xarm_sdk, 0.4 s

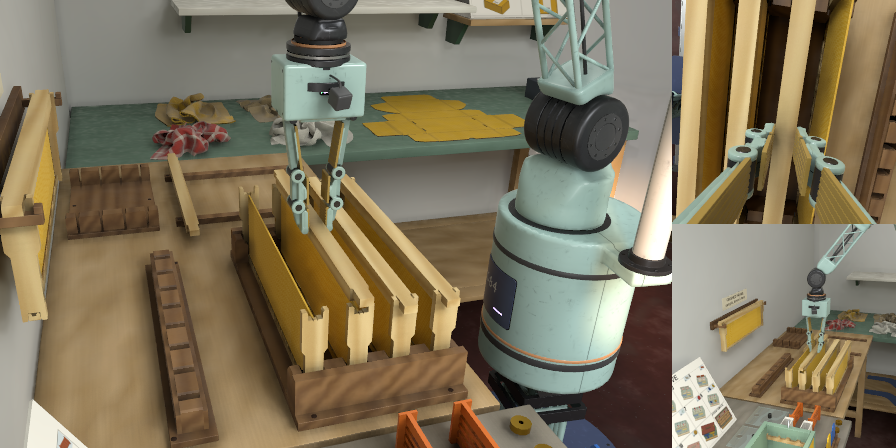R 558 166 191, 0 0 -100, 99 10 0, 24. Base. Camera 743 1097 621, -21 -88 -42, -98 21 4
arm.set_servo_cartesian([558.4, 165.8, 190.6, 180.0, -0.2, 95.7])
arm.set_gripper_position(116)
base.move(0.0, 0.0, 0.0)

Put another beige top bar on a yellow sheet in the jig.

arm.set_servo_cartesian([558.5, 165.8, 173.6, 180.0, -0.2, 95.7])
arm.set_gripper_position(1)
